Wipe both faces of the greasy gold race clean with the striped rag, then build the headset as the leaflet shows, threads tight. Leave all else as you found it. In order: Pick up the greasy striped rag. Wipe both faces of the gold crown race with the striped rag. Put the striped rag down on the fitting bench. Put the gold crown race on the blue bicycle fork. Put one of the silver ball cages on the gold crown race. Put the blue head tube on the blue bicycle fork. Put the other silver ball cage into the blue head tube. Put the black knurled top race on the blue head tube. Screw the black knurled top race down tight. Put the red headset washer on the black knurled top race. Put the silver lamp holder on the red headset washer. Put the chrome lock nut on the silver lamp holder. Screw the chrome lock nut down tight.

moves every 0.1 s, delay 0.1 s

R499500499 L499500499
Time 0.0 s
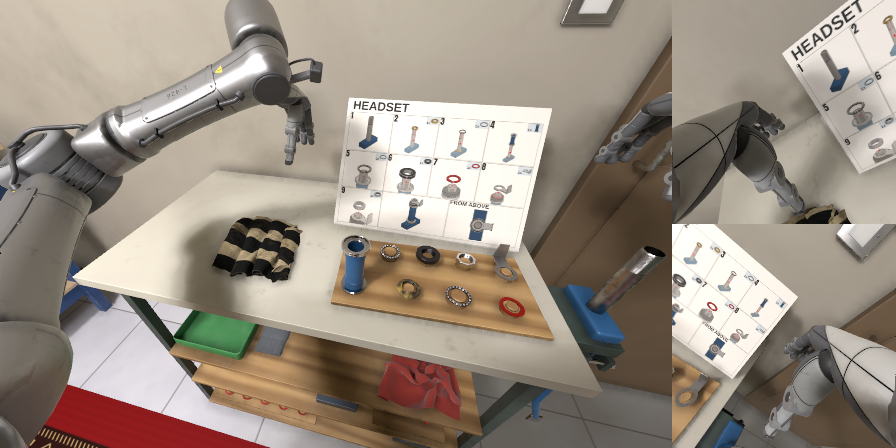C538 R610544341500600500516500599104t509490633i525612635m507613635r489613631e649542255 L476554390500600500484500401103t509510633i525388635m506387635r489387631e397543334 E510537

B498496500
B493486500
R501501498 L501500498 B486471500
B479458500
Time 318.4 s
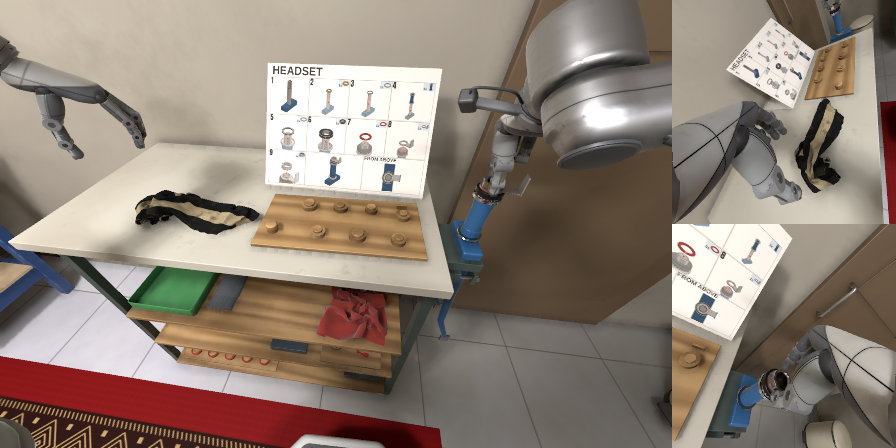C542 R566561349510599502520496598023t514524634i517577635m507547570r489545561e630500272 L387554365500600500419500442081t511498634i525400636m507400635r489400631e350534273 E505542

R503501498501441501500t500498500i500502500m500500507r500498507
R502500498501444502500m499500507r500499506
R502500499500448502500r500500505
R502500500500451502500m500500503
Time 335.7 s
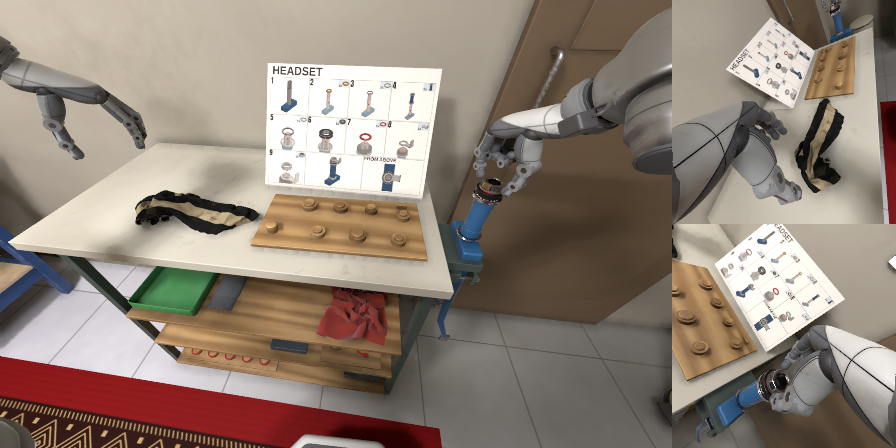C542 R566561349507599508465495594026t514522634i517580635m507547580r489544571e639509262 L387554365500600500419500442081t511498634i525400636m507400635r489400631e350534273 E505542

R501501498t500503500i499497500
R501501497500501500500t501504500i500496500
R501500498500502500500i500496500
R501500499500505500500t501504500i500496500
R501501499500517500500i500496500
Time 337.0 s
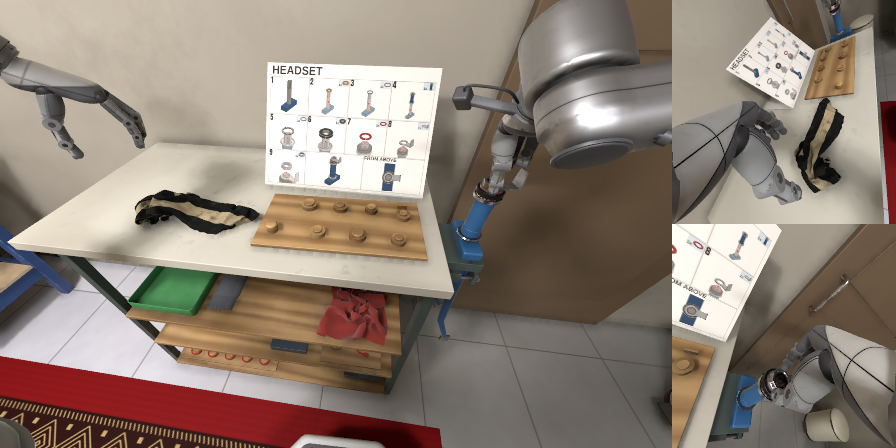C542 R566561349510600500555495583015t515528634i517572635m507547576r489544568e625498279 L387554365500600500419500442081t511498634i525400636m507400635r489400631e350534273 E505542

R500501499500536499500t503530489m500500497r500500497
R500501499500523499500t503530489m500500497r500501497
R501501498500510500500t503531489m500500497r500501497
Rt503531489m500500497r500501497
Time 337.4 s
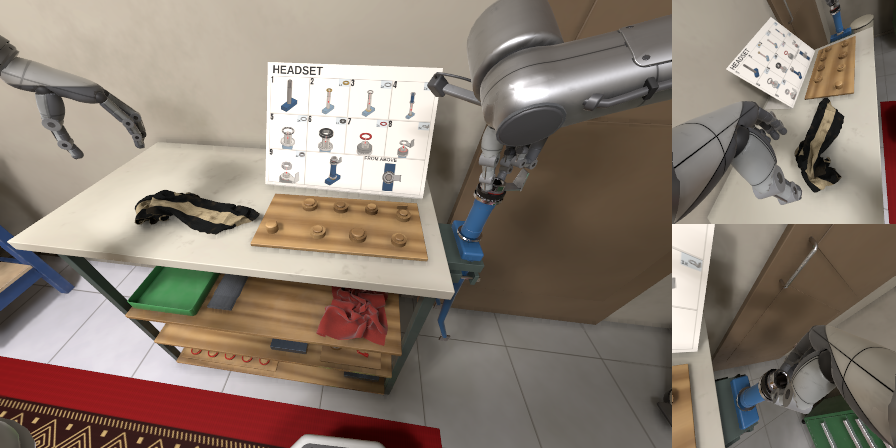C542 R566561349510599496582494557017t515527634i517573635m507547572r489544564e614493288 L387554365500600500419500442081t511498634i525400636m507400635r489400631e350534272 E505542

Rt503532489m500500497
R501501498500500500500t503532489m500501497r500501498
Rt503532489
Rt503532489m500501499r499501499
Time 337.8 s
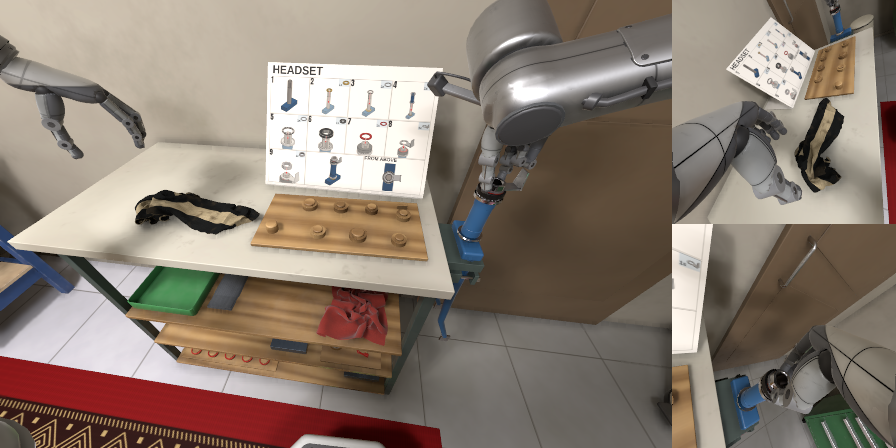C542 R566561349510599497582494557017t515527634i517573635m507548568r489545561e614493288 L387554365500600500419500442081t511498634i525400636m507400635r489400631e350534272 E505542

Rt503532489r499501499
R501501499500500500500t503532489
Rt503532489
Rt503532489
Rt503532489
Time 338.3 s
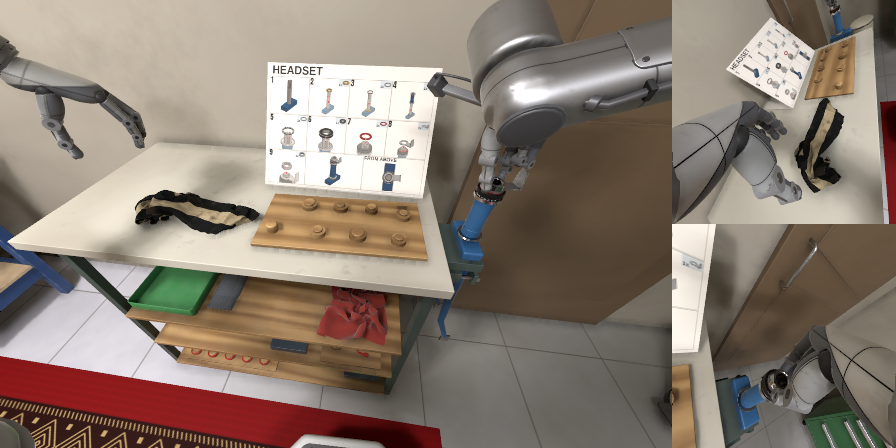C542 R566561349510599497581494558017t515527634i516573635m507548568r488546560e614493288 L387554365500600500419500442081t511498634i525400636m507400635r489400631e350534272 E505542

Rt503530490i504473491
R501501498500503500500t501515497i502487497
R502501497499504500500t500499500i500499500
R502501497499505500500i499500500
R501501497500505500500i499501500
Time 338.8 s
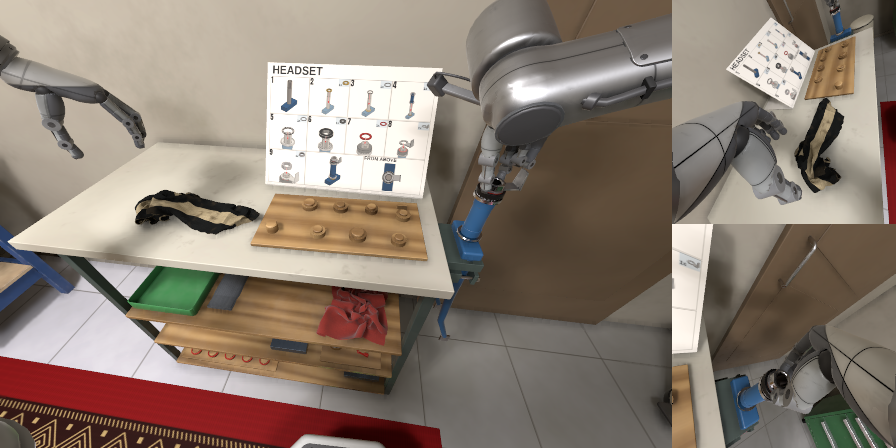C542 R566561349509599496583495556020t514526634i517574635m507548568r488546560e614493288 L387554365500600500419500442081t511498634i525400636m507400635r489400631e350534272 E505542

R501501498500506500500t500500499
R501501499500508500500t500499500i500500499
R501501499500509500500t499495500i500504500m500500501r500499501
R500501499500509500500t499495500i500506500m500499506r500498505e489493504
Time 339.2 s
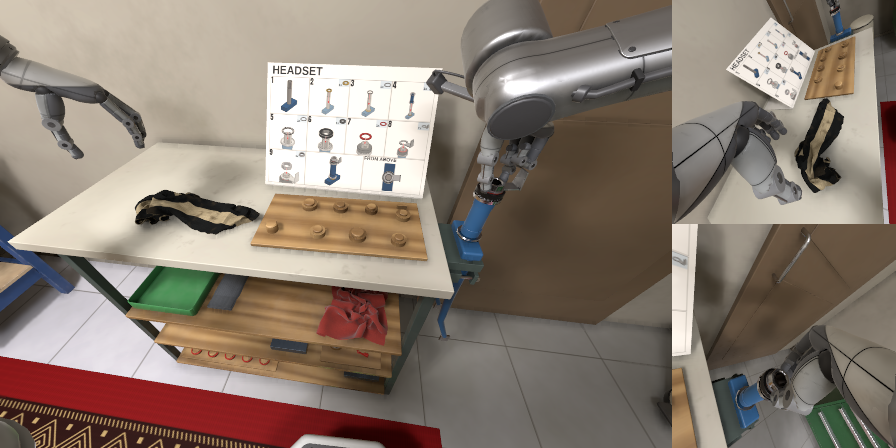C542 R566561348509599495587494549021t514525634i516576635m507548568r488546560e612492290 L387554365500600500419500442081t511498634i525400636m507400635r489400631e350534273 E505542

R501501499500506500500t500497500i500506500m500498508r500499507
R501501499t500501500i500505500m500498508r500500507
Rt500501500i500501500m500500506r501499506
Rt500501500i500498500r501498504
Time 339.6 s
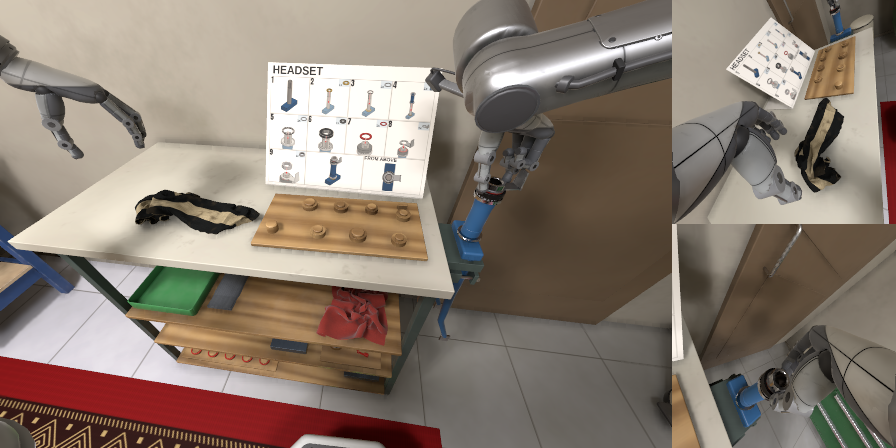C542 R566561348509599494591494541027t514521634i516582635m507546577r489545567e609491290 L387554365500600500419500442081t511498634i525400636m507400635r489400631e350534273 E505542

Ri500497500m499501503r501499503
Ri500497500
R501501499500501500500r500500501e496497501
R501501500500506500500i500498500e490491501
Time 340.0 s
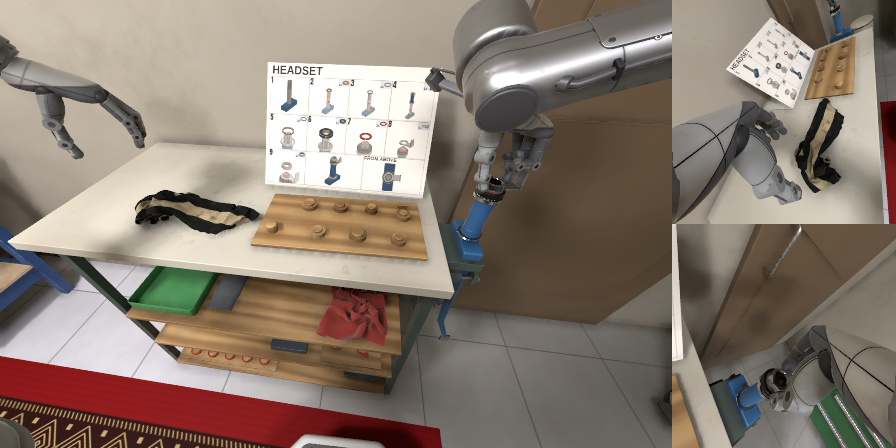C542 R566561348509599494591494542026t514522634i516580635m506547580r490544571e609490291 L387554365500600500419500442081t511498634i525400636m507400635r489400631e350534273 E505542

R501501500500510500500e484487501
R500501499500510500500
R501501499500508500500
hold
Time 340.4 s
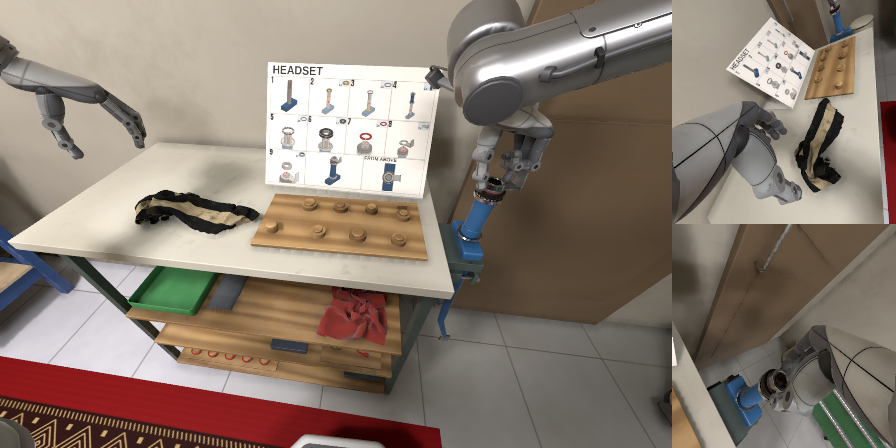C542 R566561349508599493595494532025t514522634i517579635m506547580r489543571e605487291 L387554365500600500419500442081t511498634i525400636m507400635r489400631e350534273 E505542

R501502499500496501500i499499500
R500502498500475501500
R501502498500455501500e537512476
R501502498500444500500
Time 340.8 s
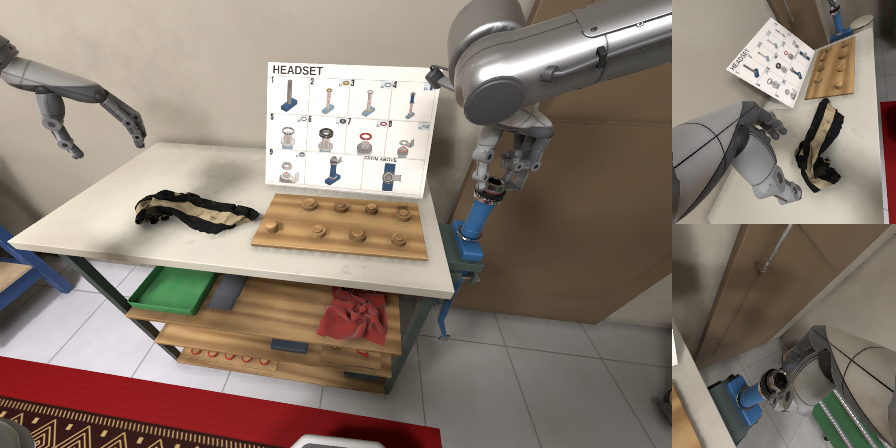C542 R566561349509599495587495548025t514522634i516579635m506547580r489543571e612489287 L387554365500600500419500442081t511498634i525400636m507400635r489400631e350534272 E505542

R501501497500441500500i500500501
R501500497500441501500i500501500
R502500497500441501500
R502500498501441501500
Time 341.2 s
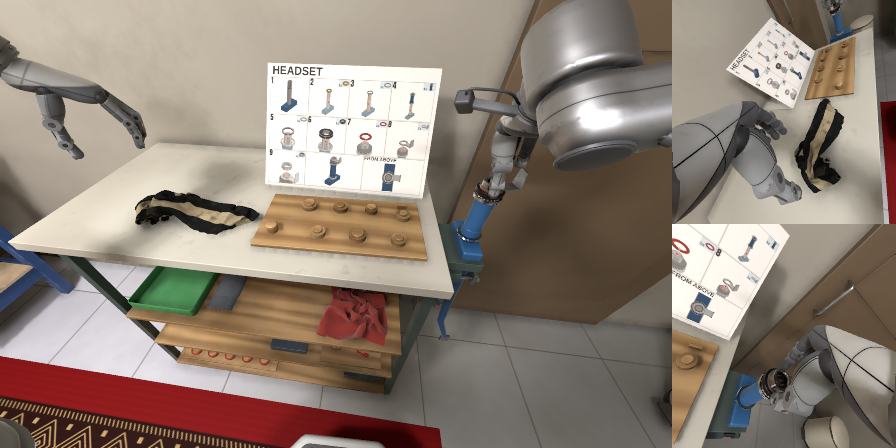C542 R566561349511599501525496597026t514522634i516580636m506547580r489543571e631501271 L387554365500600500419500442081t511498634i525400636m507400635r489400631e350534273 E505542

R502500498501446502500
R501499499502466502500
Ri500499500
hold
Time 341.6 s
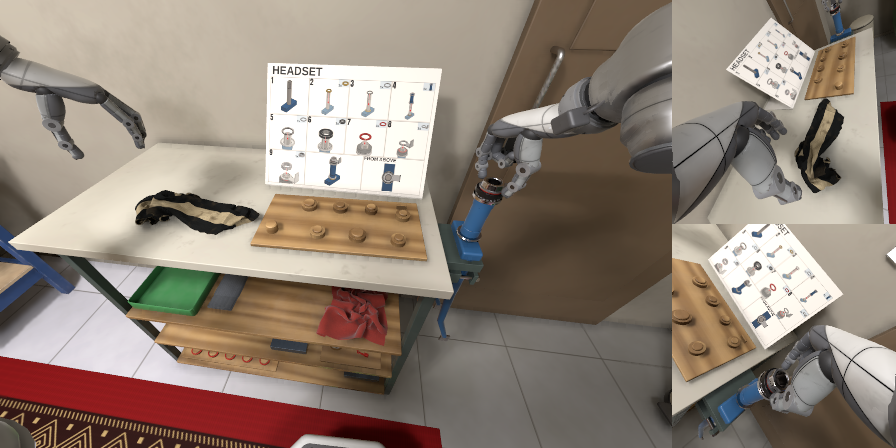C542 R566561349507599507467495594026t514522634i516580635m506547580r489543571e638507262 L387554365500600500419500442081t511498634i525400636m507400635r489400631e350534273 E505542

hold
R501501498500500500500t500502500i500498500
Rt501505500i500495500
R501501499500501500500
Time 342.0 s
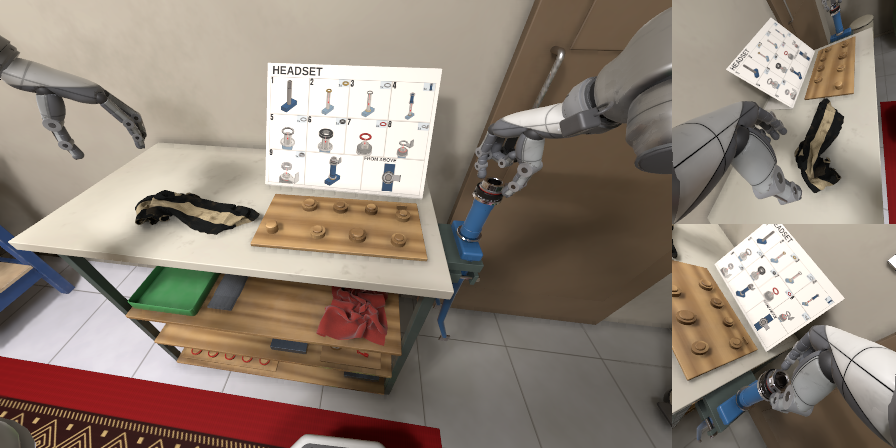C542 R566561348507599508466495594023t514523634i516578635m506547580r489543571e639507261 L387554365500600500419500442081t511498634i525400636m507400635r489400631e350534273 E505542

R501501499500502500500t501504500i500495500
R501501499500503500500t501504500i500495500
R500501499500506500500t500499500i500495500
R500501499500516500500t501514497i502485496m500500499r500500499e493492509
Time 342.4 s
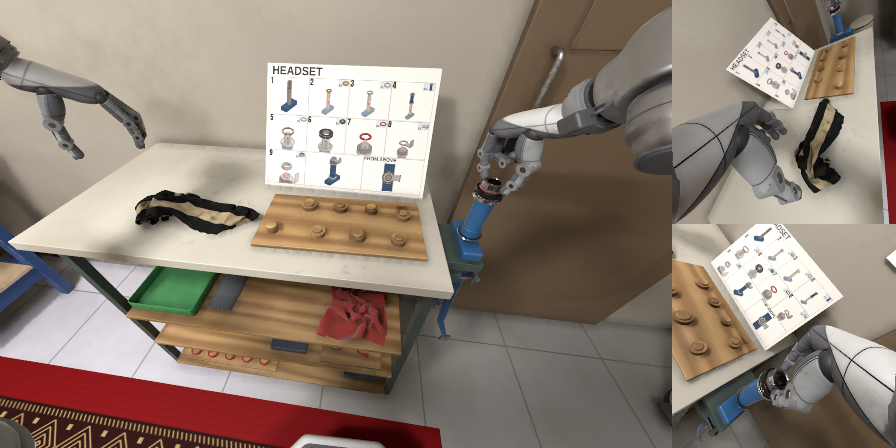C542 R566561349507599507470495595018t515526634i517574636m506547580r489543571e639507262 L387554365500600500419500442081t511498634i525400636m507400635r489400631e350534273 E505542

R500501499500527500500t503531489i504470488m501500496r500500497
R500501499500533500500t505543481i507459479
R500500499500535500500t505541481i507460480m500500497r500500497
R501500499500536499500t505543481i508459480m500500497r500500497
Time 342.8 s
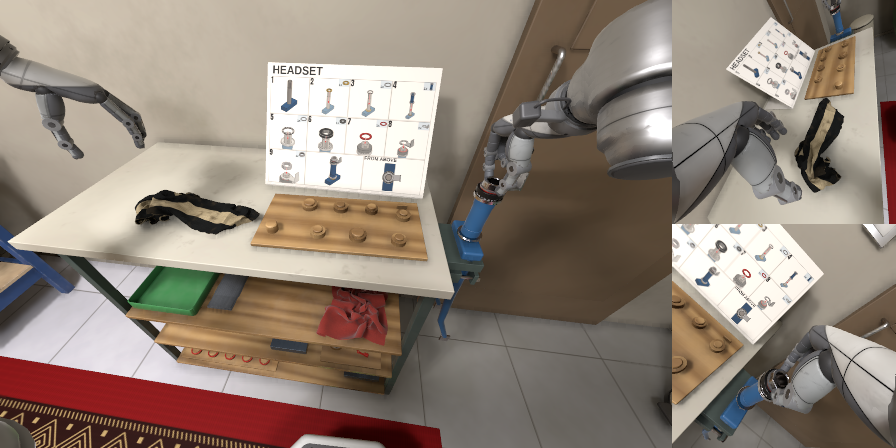C542 R566561349509600504505495600015t515528634i517572635m507547577r490543569e635504267 L387554365500600500419500442081t511498634i525400636m507400635r489400631e350534273 E505542

R501501499500536499500t505543480m500500497r500500497e472479529
R500501499501536499500t505544480m500500497r500500497
R500501499501536499500t505544480m500500497r500500497
R501501499500537499500t506544480i505459480m500500497r500501497
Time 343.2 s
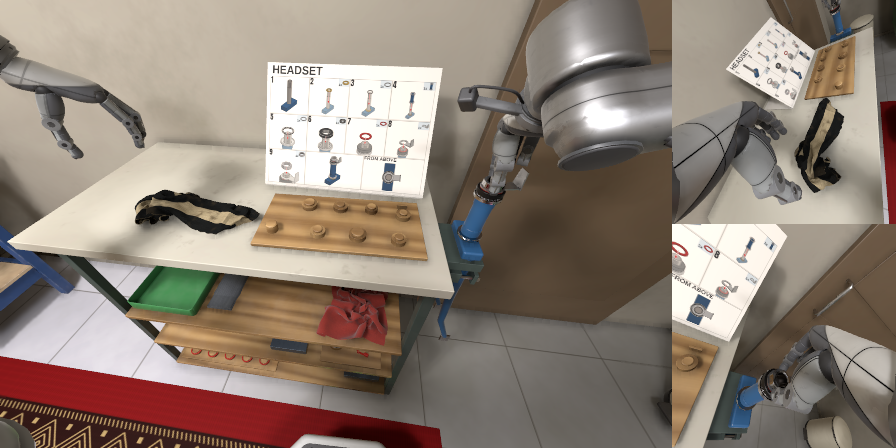C542 R566561349510600501550495587015t515529634i519572635m507547573r490543565e625497277 L387554365500600500419500442081t511498634i525400636m507400635r489400631e350534273 E505542

R505501498499535499500t505541481m500500497r500501497e469484523
R506501496499523499500t505540482m500500497
R506500495500511499500t505541481m500501498r500501498
Rt505541482m500501498
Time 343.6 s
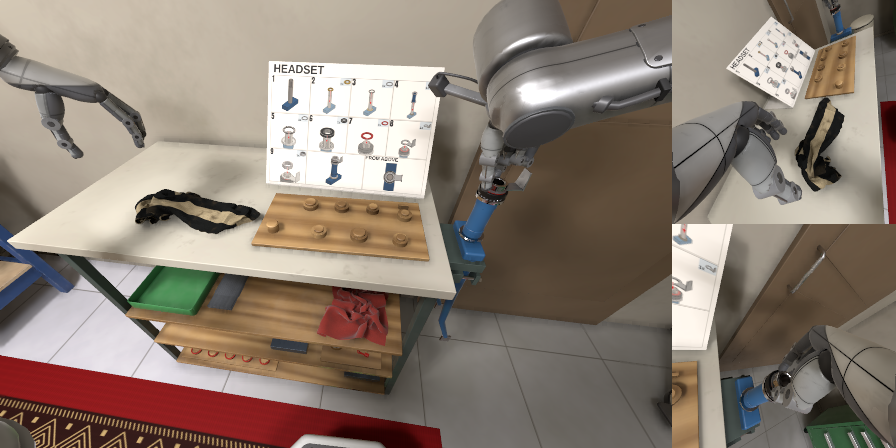C542 R566561349509600497578495563013t515530633i520571635m507547569r490545562e615491285 L388554365500600500419500442081t511498634i525400636m507400635r489400631e351534272 E505542

Rt505541481m500501499r499502499
R502500498500500500500t505541481
Rt505541481
Rt504539482
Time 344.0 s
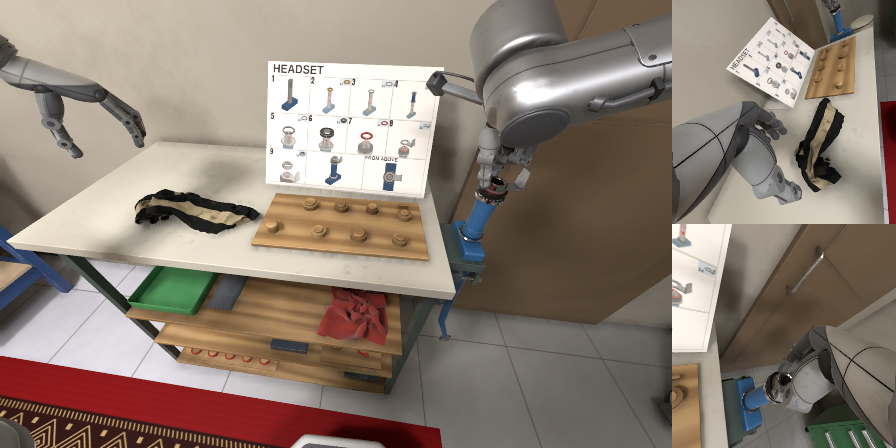C542 R564561350509600498577494563003t517537632i519564634m507548568r489547560e614491286 L388554364500600500419500442081t511498634i525400636m507400635r489400631e351534272 E505542

Rt504533484
R507501492t504533484
R508501492t502522491i503477490
R510501490498502499500t500505498i500494498
R512502489498503499500t500499500i498503501
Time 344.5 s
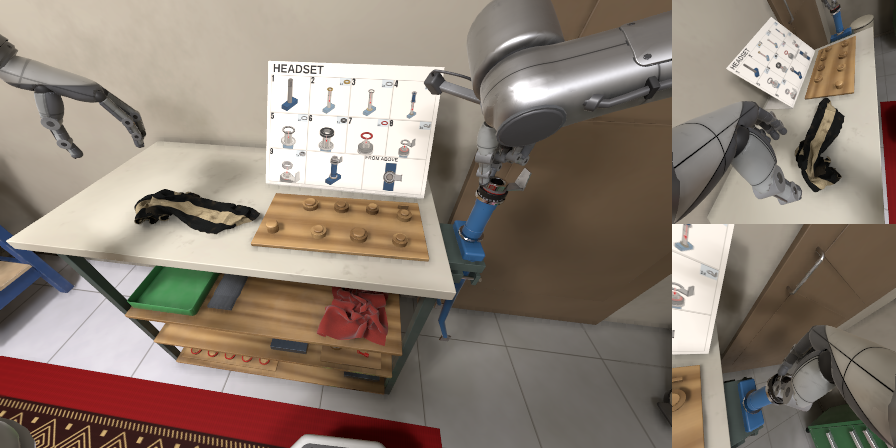C542 R564561350509600498578494562001t517537632i522562633m507548568r489547560e614491286 L388554364500600500419500442081t511498634i525400636m507400635r489400631e351534271 E505542

Ri495515505
Rt499496501i497513504
R514503490i498515505
Rt499496500i497520506
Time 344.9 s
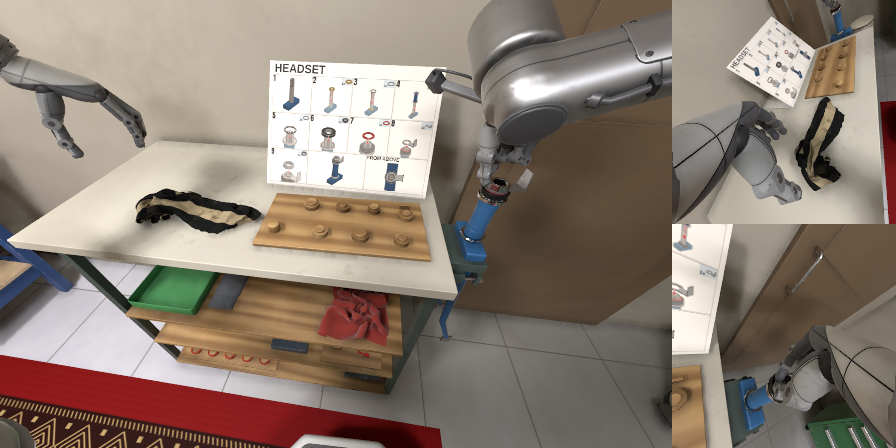C543 R565560350509600498579494561000t516536632i522552629m507548568r489547560e614490286 L388554364500600500419500442081t511498634i525400636m507400635r489400631e351534271 E505542

Rt498490501i496529507m500499504r500498504
Rt498486502i495538506m500498508r500499506
Rt498484502i493548504m500498508r500499506
Rt498486501i491556501m500500507r501499506
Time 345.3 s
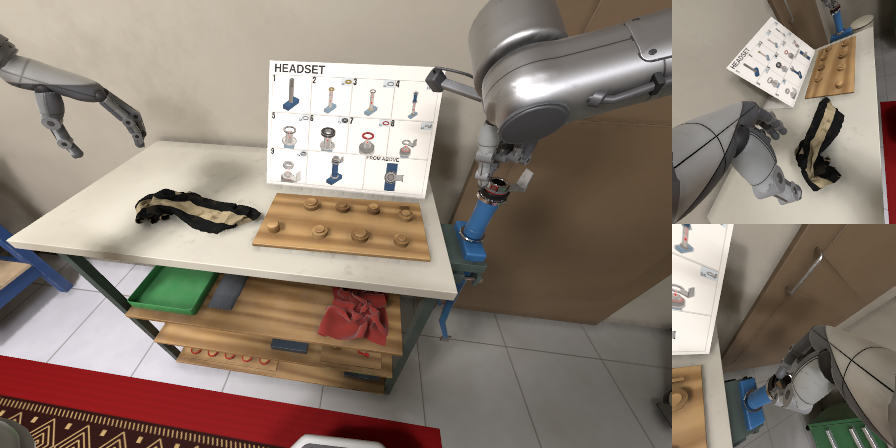C543 R564560350509600498579494562009t515527633i522557630m507547572r489545564e615490286 L388554364500600500419500442081t511498634i525400636m507400635r489400631e352534271 E505542

Rt498487500i489562497m500501505r501499505
Rt498488500i489533494r500499504
Ri500492502r500499502
Ri504479506
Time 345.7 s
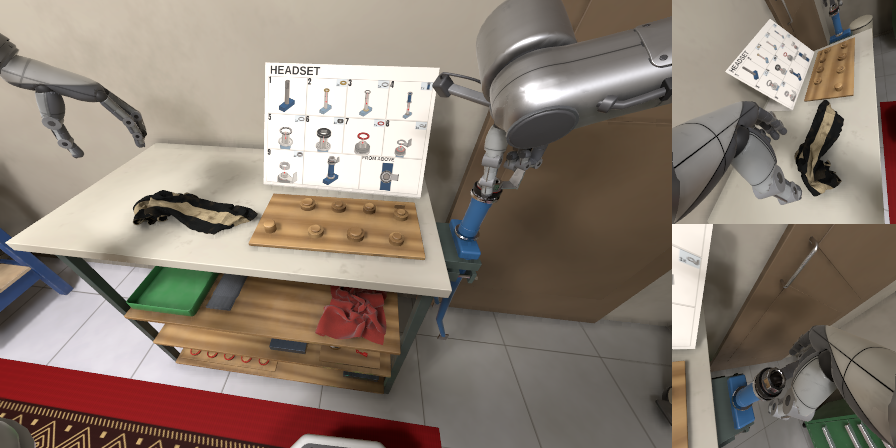C542 R567561348509600497579495561056t512511634i512618630m507547579r489544570e614491286 L388553365499600501419500442081t511498634i525400636m507400635r489400631e349534273 E505542

Rt500499500i505481505
hold
Ri501497500
hold
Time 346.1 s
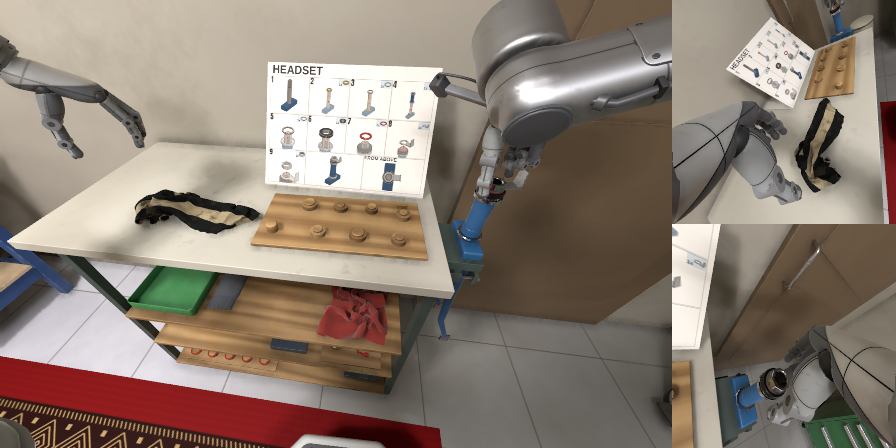C542 R567561348510599496579494561049t511506634i516596636m507547580r489543571e614491286 L387554365500600500419500442081t511498634i525400636m507400635r489400631e350534273 E505542

hold
R501500499500501500500
R501499499
R501498499500501500500
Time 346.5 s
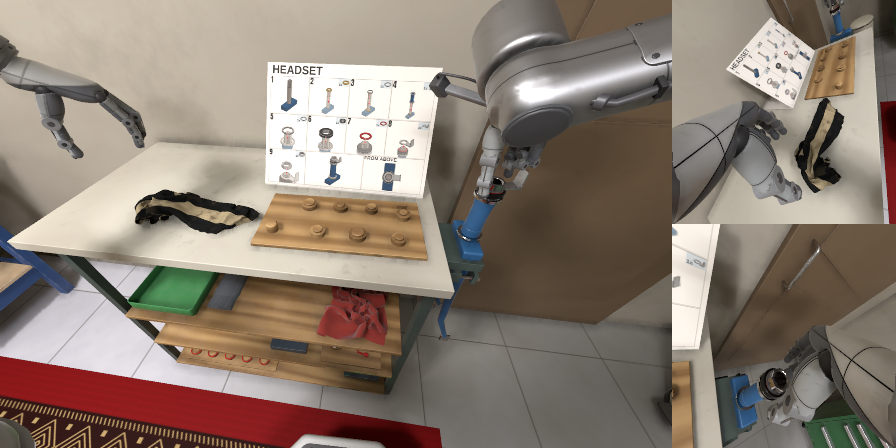C542 R567561348510599496580495560049t511506634i516596635m507547580r489543571e614491286 L387554365500600500419500442081t511498634i525400636m507400635r489400631e350534273 E505542

R501498499500501500500
R501497499500502500500
hold
R500498499
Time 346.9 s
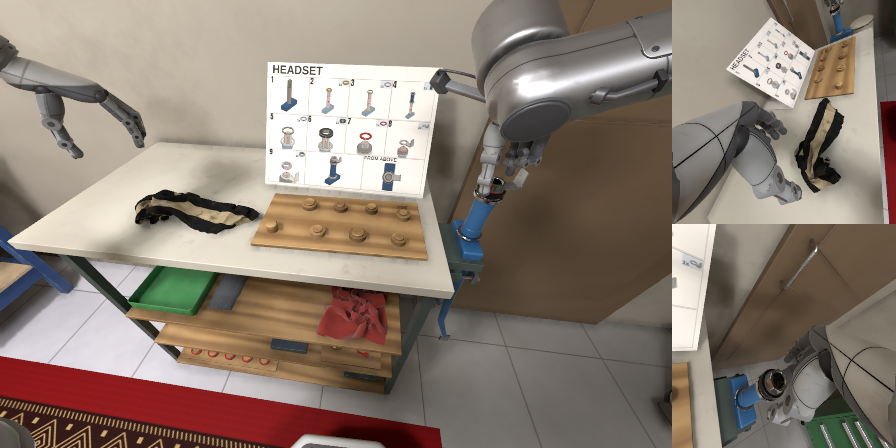C542 R567560348510599496581495559049t511506634i516596635m507547580r489543571e613490286 L387554365500600500419500442081t511498634i525400636m507400635r489400631e350534273 E505542

R500499499500502500500
R501500499500503500500
R501501499500504500500
R501501499501504500500
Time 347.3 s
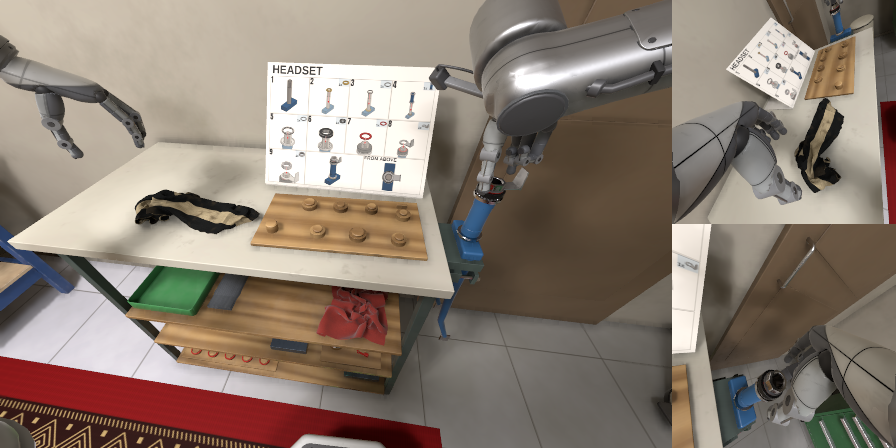C542 R567559348510599495582495556049t511506634i516596635m507547580r489543571e612490287 L387554365500600500419500442081t511498634i525400636m507400635r489400631e350534273 E505542

R501500499501506500500
R501500499500507500500
R501501499500509500500
R501501499500509500500
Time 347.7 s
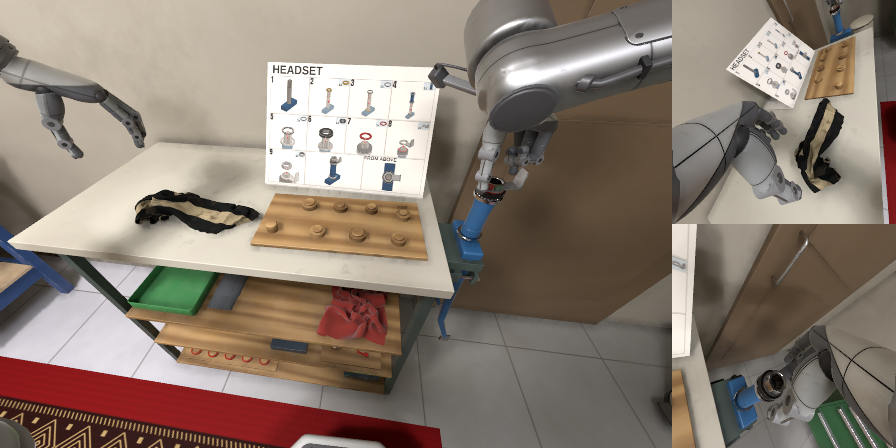C542 R567559348509599495587494550049t511506634i516596635m507547580r489543571e611489288 L387554365500600500419500442081t511498634i525400636m507400635r489400631e350534273 E505542

R501501499500510500500
R501500499500509500500
R501501499500508500500e489493502
R501501498500506500500
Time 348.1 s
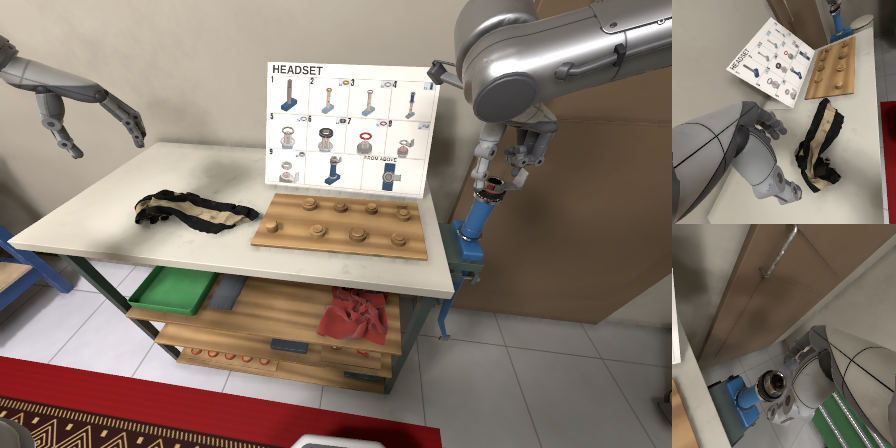C542 R567559349509599494592494538049t511506634i517596635m507547580r489543571e608488290 L387554365500600500419500442081t511498634i525400636m507400635r489400631e350534272 E505542

R501501497500504500500i498499500
hold
Ri497498500
Ri496497500
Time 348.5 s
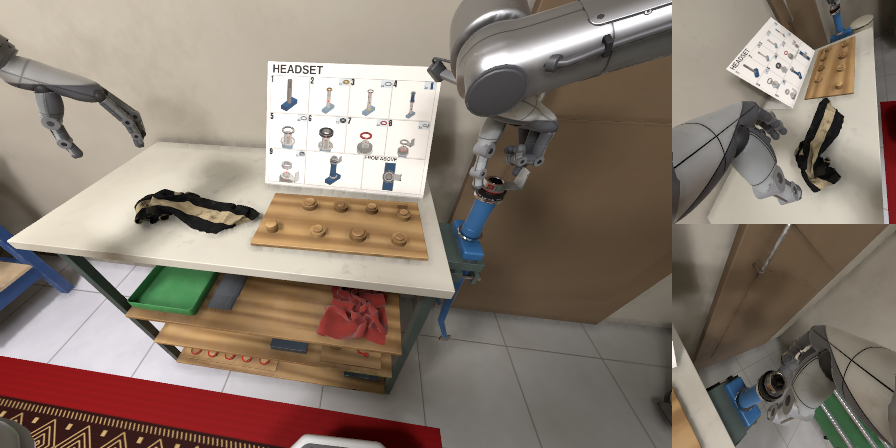C542 R566559349508599494594494533050t511506634i518597635m507547580r489543571e606486289 L387554365500600500419500442081t511498634i525400636m507400635r489400631e350534272 E505542

R502501497500501500500e497497500
R502501497500505500500i496497500e492494501
R501501497500508500500i496497500e489492502
R501501497500509500500e487492502
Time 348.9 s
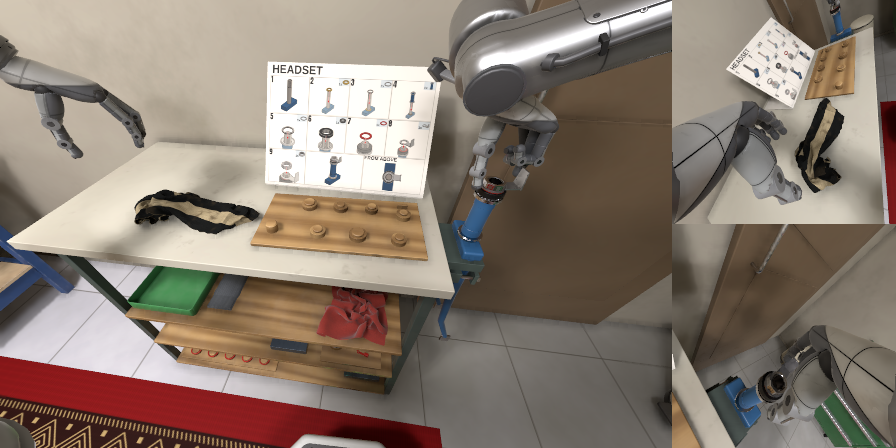C542 R566559349508599494595494530050t511506634i518597636m507547580r489543571e604485289 L387554365500600500419500442081t511498634i525400636m507400635r489400631e350534272 E505542

R502501496499509500500i495496500
R502502495499508500500
R502502495500507500500i494496499
Ri493495499e495497501
